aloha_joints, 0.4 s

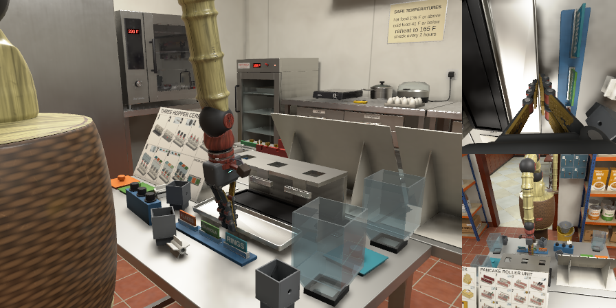R joints 13 35 50 85 -5 2 -83, 524 -117 32, 13 -3 -99, -96 26 -13, 3. Torso joints 395. Base. Camera -208 -598 435, 81 53 -24, 54 -84 -2
[0.232, 0.606, 0.872, 1.491, -0.092, 0.033, -1.449, 0.02, 0.395, 0.000, 0.000, 0.000]

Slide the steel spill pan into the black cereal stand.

[0.236, 0.618, 0.885, 1.412, -0.143, 0.045, -1.401, 0.00, 0.395, 0.000, 0.000, 0.000]
